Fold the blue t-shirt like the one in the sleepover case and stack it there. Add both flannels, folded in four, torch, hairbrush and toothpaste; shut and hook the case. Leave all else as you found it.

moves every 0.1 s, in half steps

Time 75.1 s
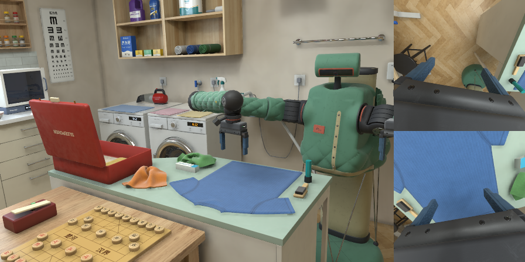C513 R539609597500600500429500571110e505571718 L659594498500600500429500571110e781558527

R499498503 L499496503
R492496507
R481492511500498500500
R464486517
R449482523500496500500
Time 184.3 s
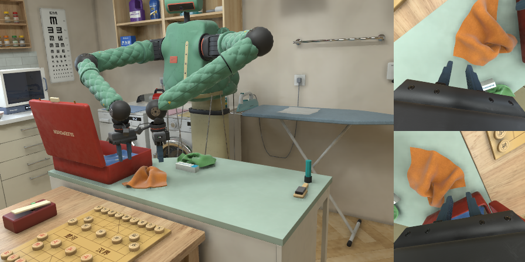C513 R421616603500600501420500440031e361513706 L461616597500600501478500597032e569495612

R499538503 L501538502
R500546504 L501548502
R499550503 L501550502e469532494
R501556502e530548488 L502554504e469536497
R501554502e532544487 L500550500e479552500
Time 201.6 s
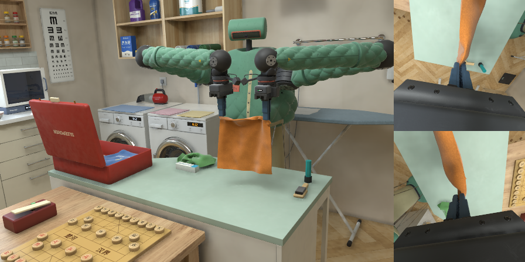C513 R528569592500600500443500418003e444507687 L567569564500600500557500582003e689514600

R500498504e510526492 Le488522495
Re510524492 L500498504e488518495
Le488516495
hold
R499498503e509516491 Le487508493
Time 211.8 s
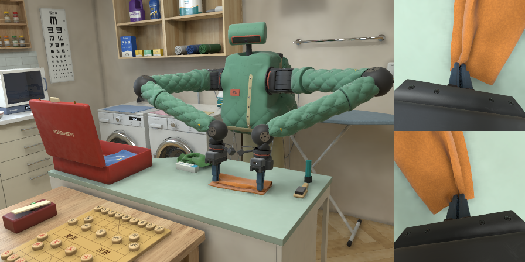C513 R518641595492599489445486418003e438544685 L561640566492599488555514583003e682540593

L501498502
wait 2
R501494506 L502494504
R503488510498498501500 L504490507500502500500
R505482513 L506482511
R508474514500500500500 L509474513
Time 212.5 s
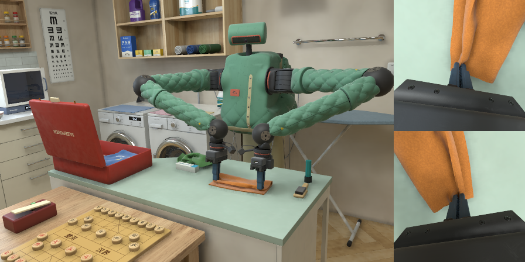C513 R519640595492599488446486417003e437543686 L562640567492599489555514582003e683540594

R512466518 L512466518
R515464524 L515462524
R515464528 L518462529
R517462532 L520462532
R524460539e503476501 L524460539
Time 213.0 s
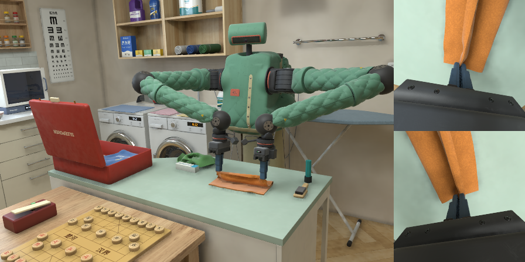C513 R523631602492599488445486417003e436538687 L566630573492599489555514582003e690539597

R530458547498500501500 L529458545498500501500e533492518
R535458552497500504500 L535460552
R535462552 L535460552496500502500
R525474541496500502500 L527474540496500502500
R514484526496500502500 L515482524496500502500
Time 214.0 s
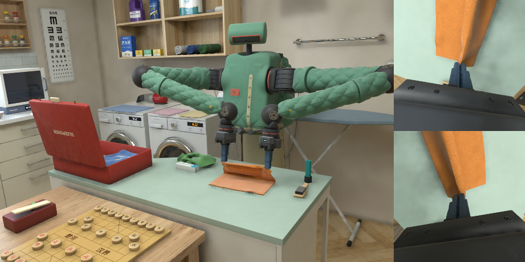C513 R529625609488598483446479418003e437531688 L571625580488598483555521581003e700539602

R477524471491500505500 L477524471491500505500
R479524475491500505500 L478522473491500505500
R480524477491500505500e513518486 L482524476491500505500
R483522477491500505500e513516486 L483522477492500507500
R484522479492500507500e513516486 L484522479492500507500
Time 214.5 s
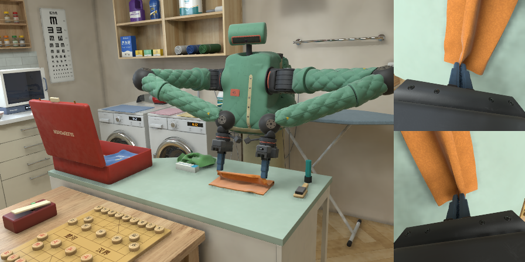C513 R523632602484596476447471420003e438534686 L566632573484596476553529580003e694540599

R483520482494500506500e511520487 L485518481491500505500
R484516484493500504500e507518492 L487516484493500504500
R485514485493500504500 L488514486495500503500
R488514486493500504500 L490512485495500503500
R492508489495500503500 L492506489495500503500
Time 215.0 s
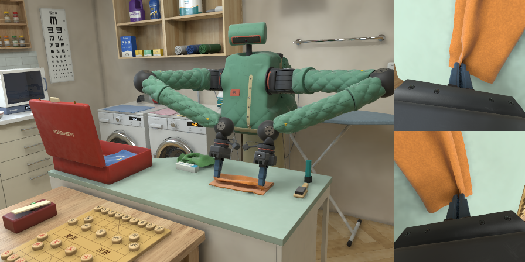C513 R520637597480594471448465422003e439537685 L562637568481594471552535578003e691542598

R492506493 L493506492495500503500
R494502497496500502500 L495504496
R496500497 L496500497
R497498499 L497498499498500501500
hold
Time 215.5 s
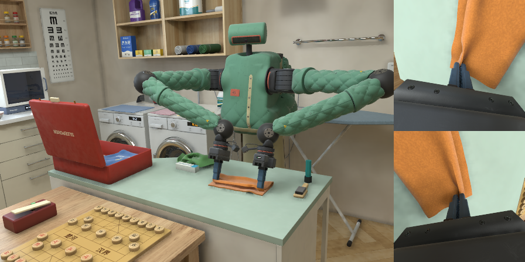C513 R519639595479593469449463423003e439538685 L561639566479593469552537577003e690543597

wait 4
R501496502
hold
hold
hold
R497494499500502500532 L497492499500498500532
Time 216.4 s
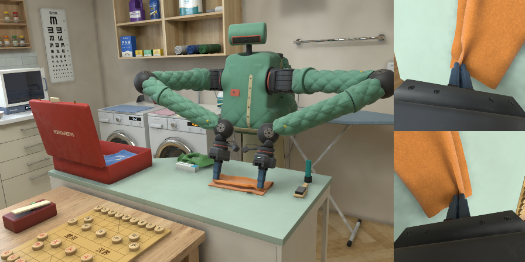C513 R519639595479593469449463423003e439538685 L561639566479593469552537577003e690543597

R493492495 L495490496
R491490491 L491488491
R491490491 L491488491
R494488494 L492488493
R496484497 L496486497
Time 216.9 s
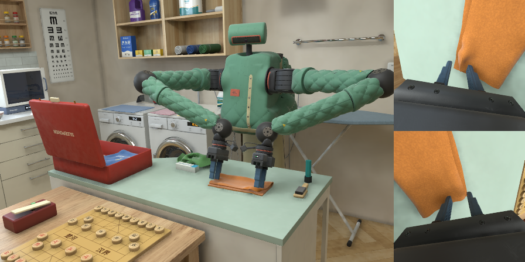C513 R517637592479593469448463423035e439537685 L559637564480593469551537578035e689542596

R497470499502500499500 L498472501502500499500
R499460503505500497500e502486499 L499458503505500497500e492482498
R499458503505500497500e503486501 L500456504504500495500e490480494
R500462504504500495500e502492499 L500460504504500495500e486484496
R500472500504496495500 L504474507505496497500
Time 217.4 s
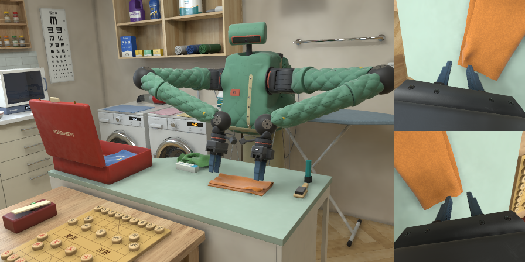C513 R517629592481594472447467422035e438532686 L559628564482594472552533579035e689538597

R499480494503490496500 L506480511505490497500
R499484489505482497500 L511484517505484497500
R500480487507478496500 L513480520506480499500
R503478485506476494500 L513478525508478498500
R507480483505476493500 L513478525508476498500
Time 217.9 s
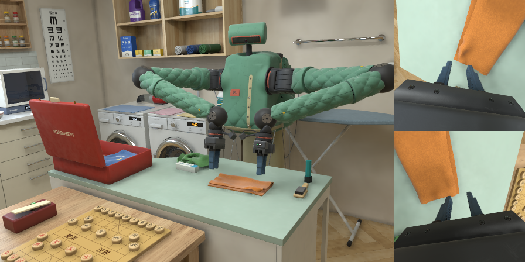C513 R517624588489596475460473413035e437532688 L562624567487596476540528587035e690537597

R508484482506474494500 L512482523508476498500
R507486480506474494500 L513486525509476500500
R511490478506474494500e517518481 L512490526510474501500
R514494479506474494500 L512494526510474501500
R521496480507472496500 L512496526510474501500
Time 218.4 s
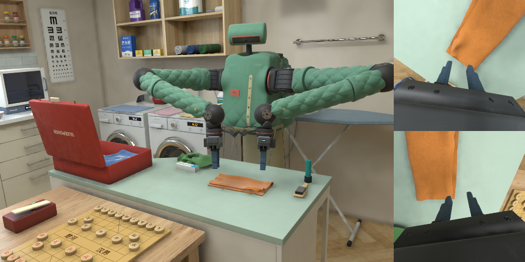C513 R519621582500598480481480404035e438534686 L566621573492598481519520596035e692537598

R522498479509470495500 L511496524508472502500e497500499
R528496476508468493500 L511496524509470504500
R529496475508470493500 L510496522509470504500
R533496477508470493500e542528464 L510498522509472504500
R536498478509468495500 L509498520508470507500
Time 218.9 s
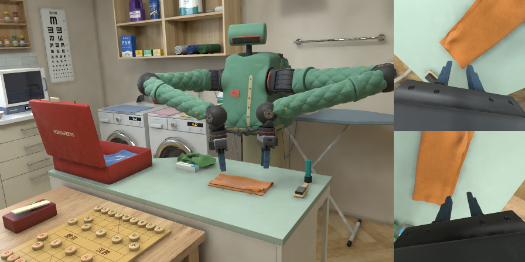C513 R527621575509599489507488401035e445540680 L568621579493599487492512599035e695537600

R537496480507470496500 L507496517507470508500
R537498480507470496500 L506496515507470508500
R538496482510470497500 L505496513507470508500
R536498483510470497500 L505498513507472508500
R537496484508472498500 L504498511506472506500
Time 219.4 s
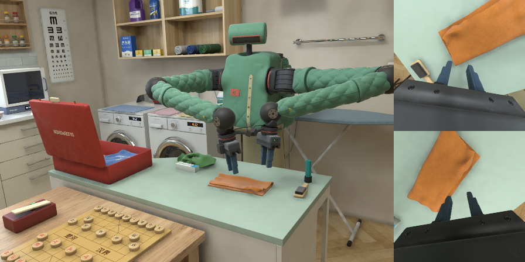C513 R536622570514599500532495405035e456546672 L570621581489599491467505594035e699540602

R536498487507472501500e564518463 L503496510506472506500
R534498488507472501500e567518461 L502498508506472506500
R534498488507472501500e570518462 L504500507506472506500
R535502490508472502500 L503500505504474507500
R536502491508472502500 L502500504505474509500
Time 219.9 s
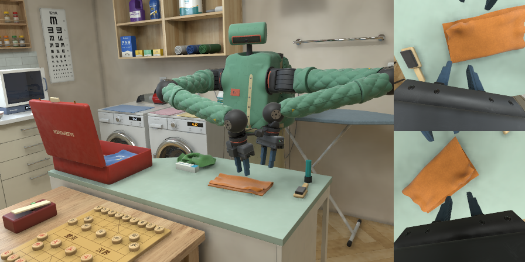C513 R546622565512599512557503418035e470548664 L571622583485599493443498582035e702541604

R535502492508474502500 L503502501504472507500
R533502493506474503500 L503502501504472507500
R534504495506472503500 L502504499502472508500e504504503
R534504495506472503500 L504504498502474508500
R532504496505474504500 L505504497501474506500
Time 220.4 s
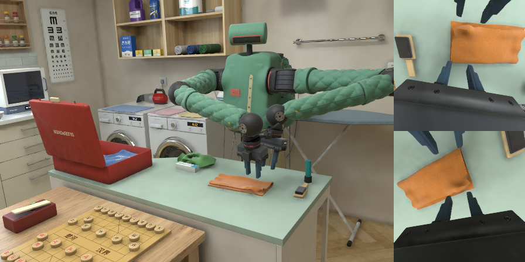C513 R555624563505598521575510435035e484551658 L572624582480598491425491565035e705542606

R532504496505476504500e580512475 L505504497502474508500
R526504497505480504500 L503502496501478506500e503502501
R518500499502486504500 L502500499502486504500
R507496501501492502500 L498498501501492502500
hold
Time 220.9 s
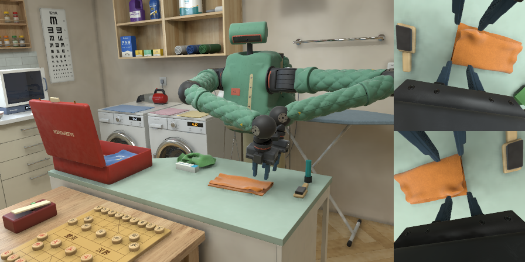C513 R561625562499597525584515448035e495550655 L573625581478597489415486551035e706543607

R499496503
hold
R500498504
R500504504 L501502502
R500512504 L499510503
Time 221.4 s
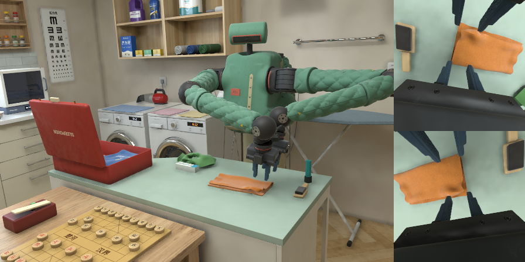C513 R561626562499597525584515448035e495550655 L573626581477597489415486551035e706543607

R500520504499502498500 L498520501498502501500
R499526507 L498526501
R499534507500502500500 L500536500498504501500
R500540509502502499500 L498542501
R502540508 L500540500
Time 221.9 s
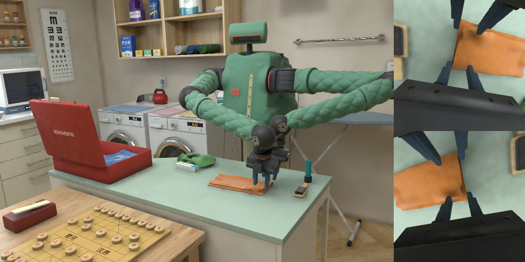C513 R562636563500597526584514447035e495556655 L573635580477597489416486553035e705546606

R499532507500502500500 L499532503500502500500
R501522506 L499522503
R501514506499502498500 L499514503497502499500
R500506504
hold
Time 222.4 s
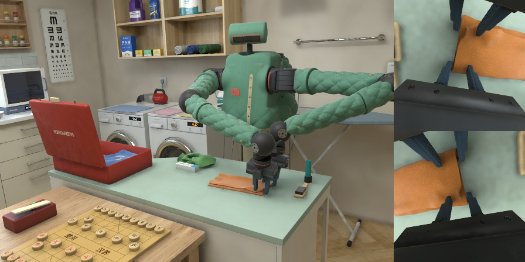C513 R562641563501597526583513446035e495561655 L573641580477597488417487554035e704547605

hold
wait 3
L499498503
R498500505 L498500501
R498502505 L498500501
R500502504 L499500503
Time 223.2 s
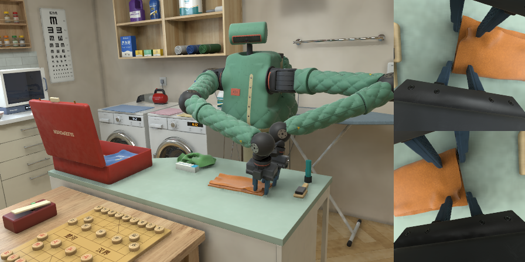C513 R562641563501597526583513446035e495561656 L572641580477597488417487554035e703547605

R500500504 L499500503
R500500504 L499502503
hold
R499500503 L499500503
hold
R500500504 L499500503
hold
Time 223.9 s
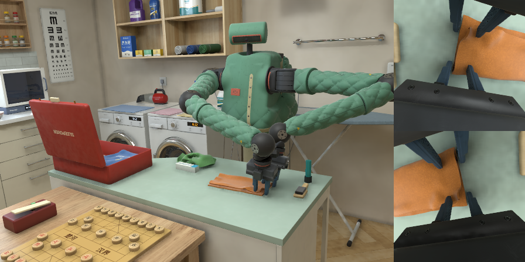C513 R562642564501597526583513446035e495561655 L572642580477597488417487554035e703548604

hold
R499500503500500500497 L499500503501500502497
hold
R500500504500500500497 L499500503500500500500
R500502504 L498500501500500500497
R500502504500500500497 L498500501
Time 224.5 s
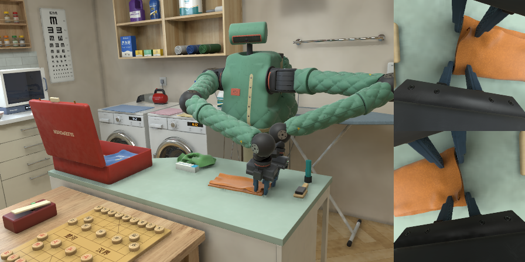C513 R562642564501597526583514446030e495561655 L572642580476597489417486554029e703548604

R500500504 L499500503500500500497
R500500504499500498497
L499500503500500500497
R500502504500500500497
R500502504500500500500 L499500503500500500497
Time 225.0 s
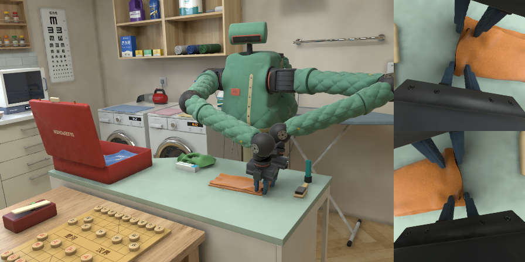C513 R562642564501597526583514446025e495561655 L572642580476597489417486554024e703548604

R499500503500500500497
L501502502499500498497
R500502504499500498497
L501500502499500498497
R500502504500500500497
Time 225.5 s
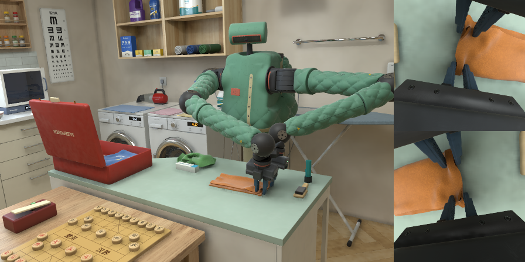C513 R561642564501597526583514446021e495561656 L572642580476597489417486554018e703548604

R500502504500500500500 L501502502500500500497
R501500502499500498497
L501502502499500498497
R500502504500500500497
R500502504 L502502504499500498497
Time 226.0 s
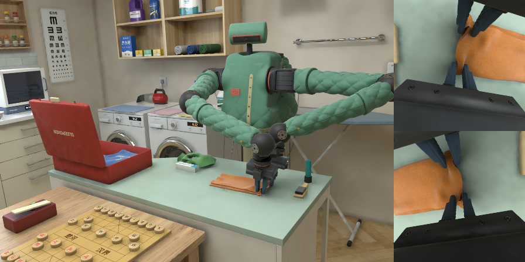C513 R562642564501597526583514446016e495562655 L572642580476596489417486555015e703548604

R499502503500500500497
L502502504500500500497
R499502503499500498497
hold
hold
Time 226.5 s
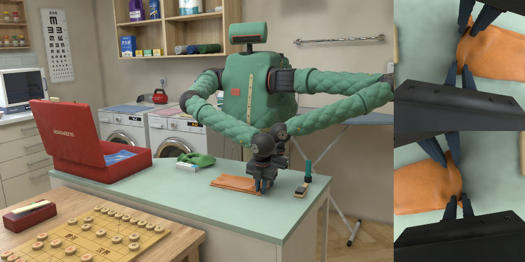C513 R562642564501596526583514446014e495562655 L572642580476596489417485555013e703548605

hold
R501500502498500501497
hold
R499502503497500499497
R499502503499500498500
hold
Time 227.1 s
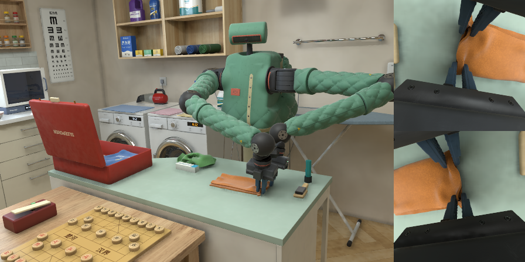C513 R562641564501597526583514446011e495562655 L572642580476596489417485555013e703548605

L501502502499500498497
R499502503498500501497
hold
hold
R499500503
hold
R499502503
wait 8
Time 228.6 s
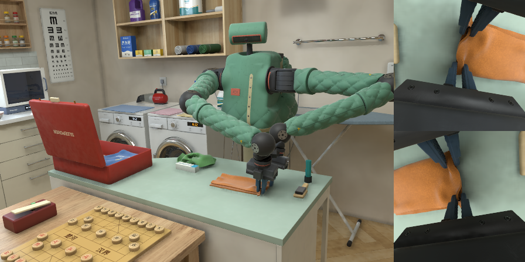C513 R562641564501597526583514446009e495561655 L572642580476596489417486555013e703548605

R499502503499500498496 L502500504499498498495
hold
L502502504499500498496
hold
R499502503500500500497
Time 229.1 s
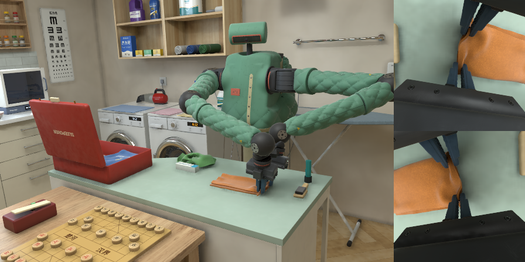C513 R562641564501597526583514446005e495562656 L572642580476596488417486554009e703548605

hold
L502502504502500499497
hold
L502502504499500498497
L502502504499500498500
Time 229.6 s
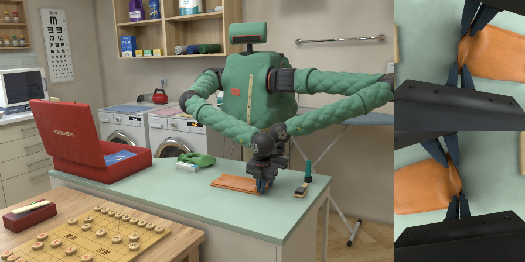C513 R562641564501596526583514446005e495562655 L572642580476596488417486554009e703548605

L500500504499500498497
R497500504497500499500 L500496504498500496497
R496494505496500497500 L497490506497500495497
R492486507494500494500 L493482508498500492497
R487478509493500492500 L489474513495500491497
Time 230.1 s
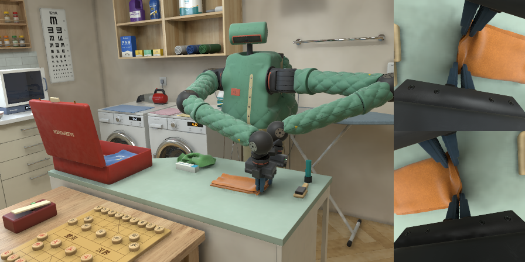C513 R561640564503597524583510446004e492561656 L571640580480597487417490554009e702547603

R482470512492500490500 L485466515494500489497
R481464515493500488500 L482464517492500489497
R479462516493500488500 L480464518491500487497
R477466517492500489500 L478468519492500486497
R475468516491500487500 L476468518493500488497
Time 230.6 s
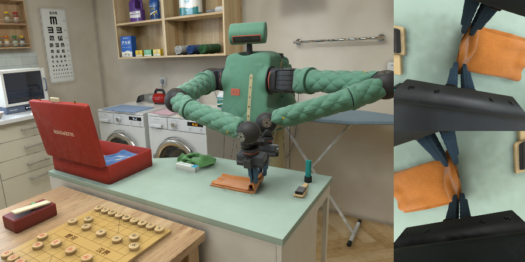C513 R555632568513598517584499446004e478559661 L566632584490597480416502554008e694544599

R474470519492500486500 L474470519493500488497
R473470522493500488500e458502519 L472472520493500488500
R471470523492500489500e457500521 L471470523492500489497e441480475
R467470523492500489500e455506522 L468470524492500489500
R463470525493500488500e452512529 L466470525492500486500
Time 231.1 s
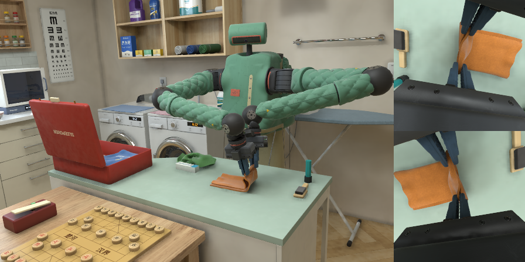C513 R549625572522597511583487446004e462557668 L559625588498597474417513554008e681539593

R464476526493500488500e455512527 L464476526492500486500
R466480525492500486500 L464480526492500486500
R468488524492500486500 L468488524493502488500
R469496522491500487500 L470496524492502489500
R471504523491500487500 L471506523491500487497
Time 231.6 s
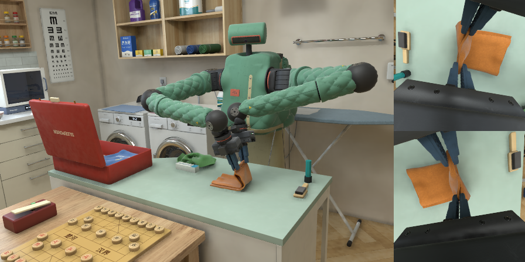C513 R539622578534594504581472448004e447560678 L550622595510594466420528553008e663534587

R473510522491500487500 L471512523491500484500
R470518521492500486500 L472516520491500484500
R472522520492500486500e470542532 L472520520491500487500e419502485
R474522519491500487500 L475522521491500487500e418504488
R474520519491500487500 L475520521491500487500e424508489
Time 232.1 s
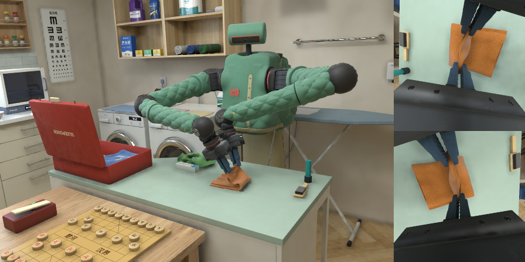C513 R532628583545589497577459451004e436569688 L542628600522589459424542550008e643534583

R474520519491500487500 L475522521493500488500e423514492
R474522519492500489500 L474522519493500488500e428516494
R473520517492500489500 L476520518492500489500e427514496
R476520518494500489500 L476520518492500490500e433516498
R478514514495500491500 L477514517495500491500e438514500
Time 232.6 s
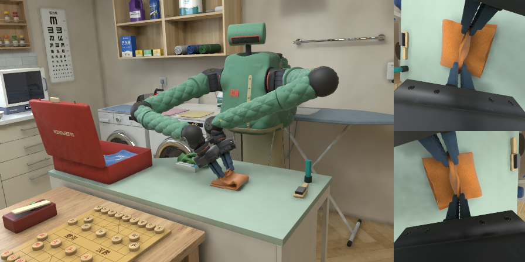C513 R525634587554584491572449454004e429578698 L536634604530583454428552547007e625536582

R481514515496500493500 L482514517495500491500
R484510513494500494500 L484510513496500493500
R487506509495500496500 L487506509497500495500
R490502508498500496500 L490502508
R494498506 L495500507499500498500
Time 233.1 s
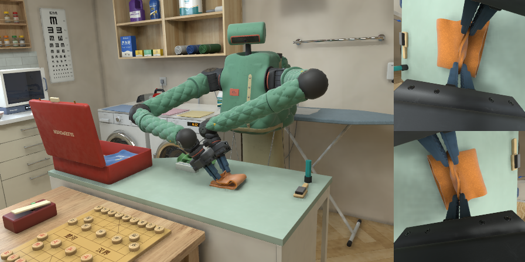C513 R521636589558581489570444455004e426582704 L532636606534581452431556545007e616538582

R496498505499500498500
hold
L499498503
hold
hold
R499494503 L497494504497500499500
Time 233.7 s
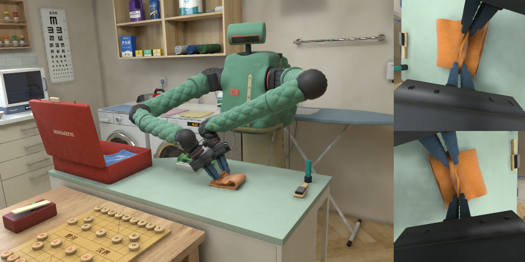C513 R521636590558581489570444455004e425583705 L532636606534581451431557545007e615538582

R496490505499502498500 L494490506
R490490508497502495500 L489492508497500495500
R487494509494500494500 L488494511496500493500
R487498509494500494500 L488498511494500494500
R490498508496500493500 L490498508495500496500
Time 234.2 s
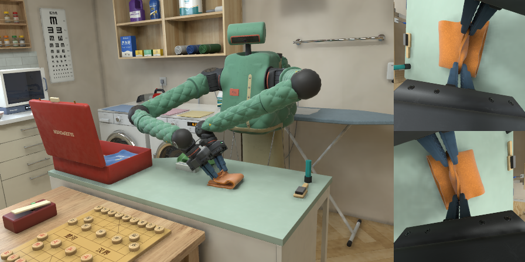C513 R518636591561578486567440456004e423584708 L529636608537577449433561543007e609537583

R496498505 L494498506498500496500
hold
L502498504499500498500
hold
R499496503
L499496503
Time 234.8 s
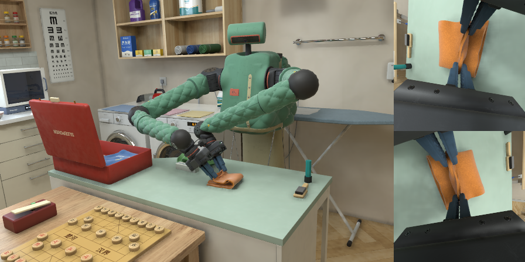C513 R518636591562577486566439457004e423586709 L529636608538577448434562543007e607538583

R501492502498500501500 L503490501501500502500
R504486500499500503500 L506484499
R510478497503500505500 L510478497505500504500
R513472495504500507500 L513474495506500506500e533488498
R519466492505500509500e517470464 L519466492505498509500e545484496
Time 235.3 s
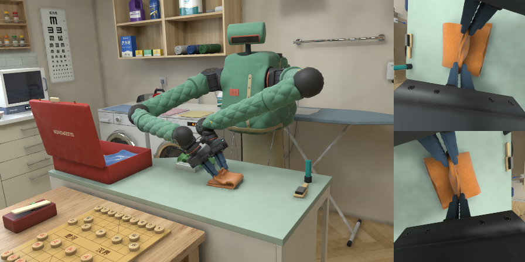C513 R519633591561579487568441456004e423583707 L530633607536579450433559544007e613535583

R520462491506500511500e521462459 L522462490506498511500e555486497
R523458488507500512500e528462455 L523460488508500511500
R525466487508500511500e533470452 L525464487508500511500
R527462483509500513500e537460448 L528462485508500514497
R532462483509500516500 L530464484508500514500
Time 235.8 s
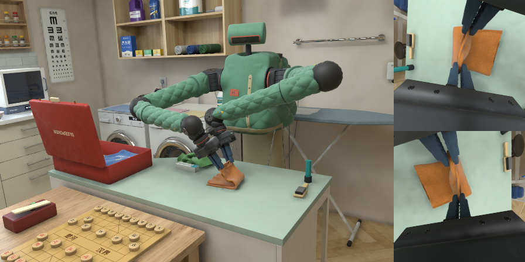C513 R526623587551585494574452452004e429571696 L537623603527586456426547548007e631531583

R533462482509500516500 L533464482510500515500
R532466483509500516500 L532466483510500515500
R525472487507500512500 L525472487508500511500
R515482494505500509500 L515482494504500507500
R497496504501500502500 L499496503500500500500
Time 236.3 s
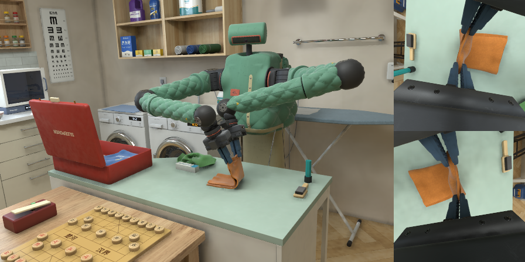C513 R533616582541591500579465449004e438561686 L544616598517591462422535551007e650530585

R485508510497500495500 L483508511497500495500
R472518520493500488500 L472518520494500489500
R466524525491500487500e468542538 L468524524491500487500e419506490
R467526523491500487500e469542540 L469526526491500487500e416506492
R471526523491500487500e475546537 L470526524492500489500e419510494
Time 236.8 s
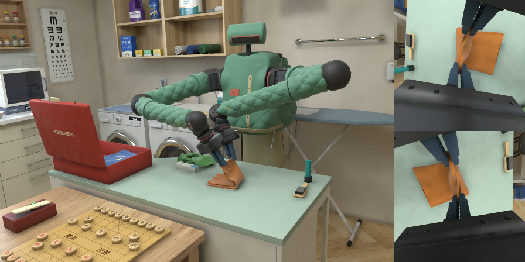C513 R528621586547588495576457451004e430568694 L539621602523588458425544549007e635530583

R473526522492500489500 L473526522493500488500
R475526521494500489500 L475526521493500488500
R473526517494500489500 L474526519492500490500
R473526517492500490500 L474526519492500490500
R476522515492500490500 L477522517493500492500
